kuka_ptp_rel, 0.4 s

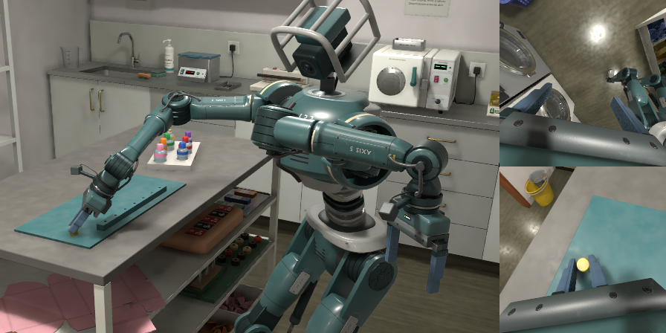R joints 90 26 -112 73 -121 53 74, 671 -189 31, 59 -12 -80, -18 -98 1, 23. L joints 109 13 79 112 70 89 53, 164 571 203, 0 0 -100, 0 -100 0, 110. Torso joints 385. Base. Camera 817 1320 706, -38 -87 -32, -92 39 4

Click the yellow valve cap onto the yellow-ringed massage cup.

R: PTP_REL {A1 2.71, A2 1.07, A3 1.33, A4 1.86, A5 2.14, A6 2.57, A7 -1.86}
R: GRIP(0.0)
